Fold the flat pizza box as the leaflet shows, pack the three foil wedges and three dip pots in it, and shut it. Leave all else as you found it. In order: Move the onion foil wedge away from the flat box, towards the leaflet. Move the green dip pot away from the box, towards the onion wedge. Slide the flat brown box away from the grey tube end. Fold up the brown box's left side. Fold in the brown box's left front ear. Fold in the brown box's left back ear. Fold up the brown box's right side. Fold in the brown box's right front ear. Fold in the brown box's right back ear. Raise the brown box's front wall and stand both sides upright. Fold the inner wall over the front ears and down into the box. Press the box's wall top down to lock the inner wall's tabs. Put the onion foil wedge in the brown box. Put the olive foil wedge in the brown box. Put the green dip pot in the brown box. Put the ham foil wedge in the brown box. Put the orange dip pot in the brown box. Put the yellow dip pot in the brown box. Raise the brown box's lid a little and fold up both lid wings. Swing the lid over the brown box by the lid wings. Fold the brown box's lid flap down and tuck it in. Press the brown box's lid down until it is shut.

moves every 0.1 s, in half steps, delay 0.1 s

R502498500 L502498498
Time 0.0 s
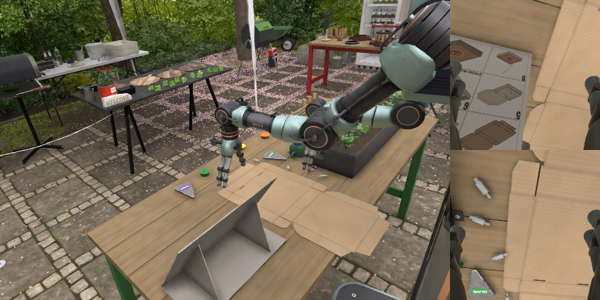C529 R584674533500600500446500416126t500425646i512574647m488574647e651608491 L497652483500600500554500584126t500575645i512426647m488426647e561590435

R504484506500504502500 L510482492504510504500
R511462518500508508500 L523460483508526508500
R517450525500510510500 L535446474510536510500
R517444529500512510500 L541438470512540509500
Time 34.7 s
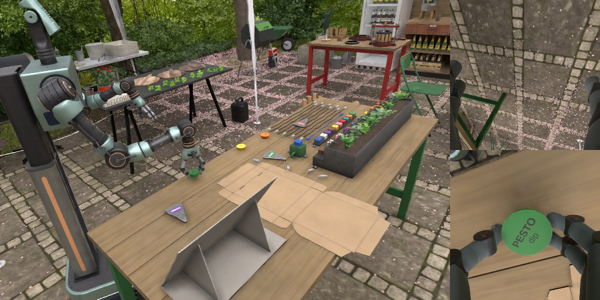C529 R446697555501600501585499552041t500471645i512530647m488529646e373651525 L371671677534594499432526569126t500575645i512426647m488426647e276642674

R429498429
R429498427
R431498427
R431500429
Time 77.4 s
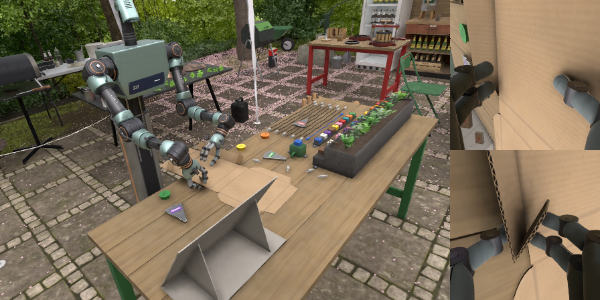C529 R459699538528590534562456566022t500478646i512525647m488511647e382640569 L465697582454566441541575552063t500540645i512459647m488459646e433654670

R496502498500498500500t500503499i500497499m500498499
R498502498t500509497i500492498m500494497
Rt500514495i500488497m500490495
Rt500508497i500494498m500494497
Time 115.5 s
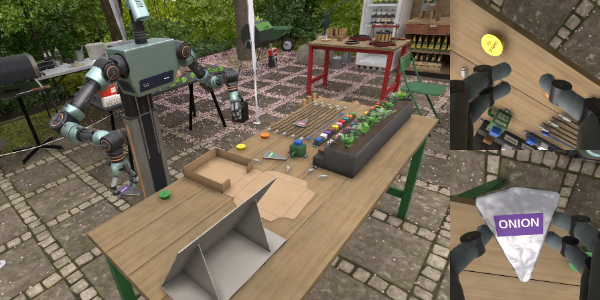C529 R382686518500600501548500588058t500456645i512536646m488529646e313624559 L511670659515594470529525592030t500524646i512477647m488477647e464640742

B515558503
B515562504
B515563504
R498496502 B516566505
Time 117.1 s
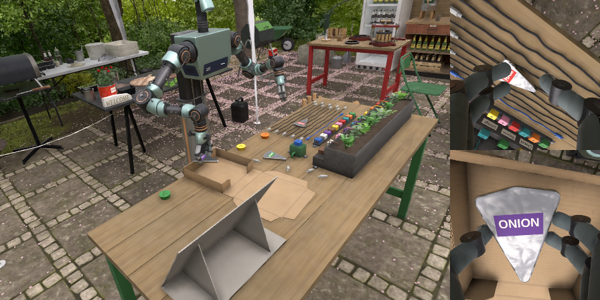C529 R462686574500600500545500589058t500456645i512536646m488529646e392623613 L585670721516594470526525593030t500524646i512477647m488477647e536641802

L494496498
hold
Rm500493499
hold
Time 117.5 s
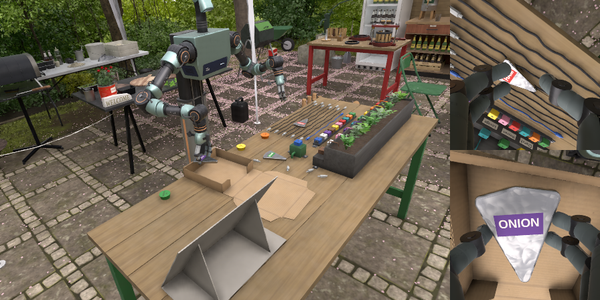C529 R461686574500600501545499589058t500456645i512536646m488529646e393623614 L584670720516594470526525593030t500524646i512477647m488477647e536641802

hold
hold
hold
hold
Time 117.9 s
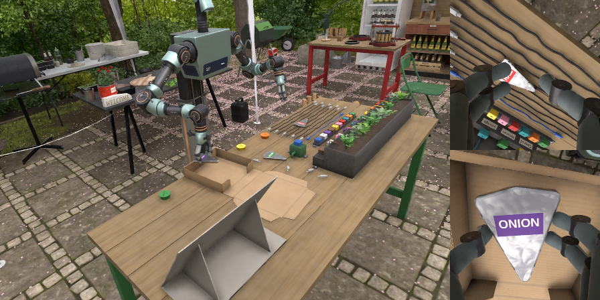C529 R462686574500600500545500589059t500456645i512536646m488529647e393623614 L584670720516594470526525593030t500524646i512477647m488477647e536641802

hold
R489506488500502500500
R483518477498504500500
R487536483498504500500
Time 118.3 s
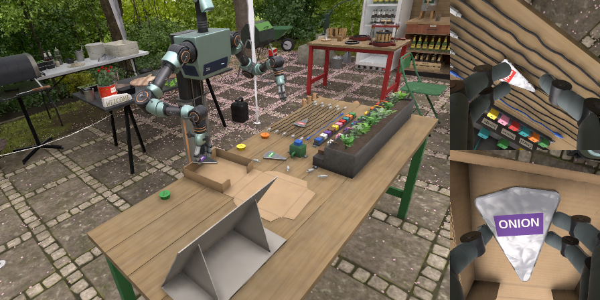C529 R460687572500600500546500589059t500456645i512536646m488529647e393623613 L584670720516594470526525593030t500524646i512477647m488477647e536641802

R494550494
R498544502
R500536504
R500532502
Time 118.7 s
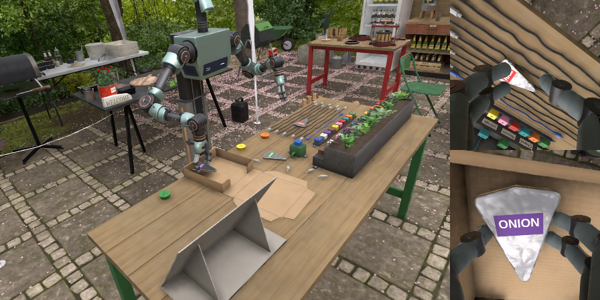C529 R459697571500600500547500588059t500456645i512536646m488529647e395629617 L584670720516594470526525593030t500524646i512477647m488477647e536641802

R498528502
R498514502
hold
R500498500
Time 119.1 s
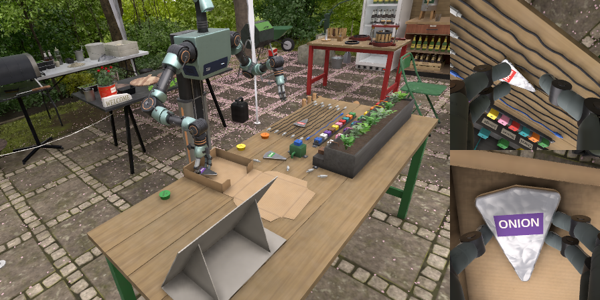C529 R459702571500600500547500588059t500456645i512536646m488529647e398633620 L584670720516594470526525593030t500524646i512477647m488477647e536641802

hold
Rt500507499i500495499m500494499
R498498502t500502500i500498500m500498500
R498500502t500499500i500501500m500501500
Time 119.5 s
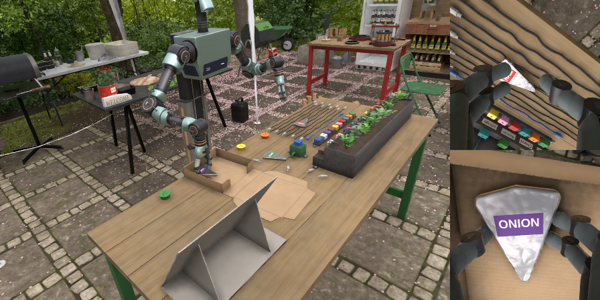C529 R459703570500600500547500588059t500456645i512536646m488529647e398633620 L584670720516594470526525593030t500524646i512477647m488477647e536641802

R500494502t500498500i500502500m500502500
R500482502t500497500i500504500m500504500
R498454500t500496500i500504500m500504500
R500428502t500489500i500513500m500520500
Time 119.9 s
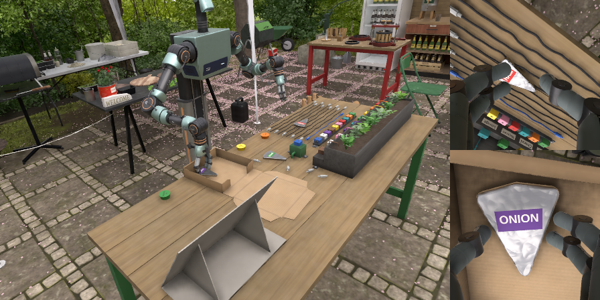C529 R459700571500600500547500588064t500454645i512539647m488531647e397633620 L584670720516594470526525593030t500524646i512477647m488477647e536641802

R510422506t500487500i500516500m500523500
R527434513t500491500
R559460521502502500500t500498500
R589482530502504500500
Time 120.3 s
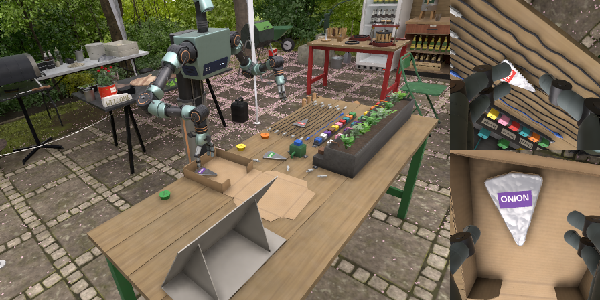C529 R464685572500600499547501588094t500442645i512553647m488553647e395625614 L584670720516594470526525593030t500524646i512477647m488477647e536641802

R610494537500506500500
R612498539498506500500
R614500541500504500500
R612500541500504500500
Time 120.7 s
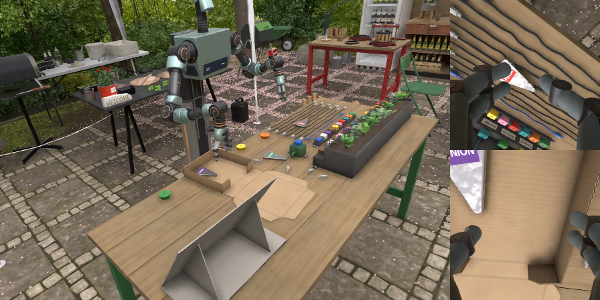C529 R488685579500600500551500586094t500444645i512555647m488555647e421644622 L585670720516594470526525593030t500524646i512477647m488477647e536641802

R614500541500506500500
R612500539498506500500
R612500537498504500500
R612502537500504498500
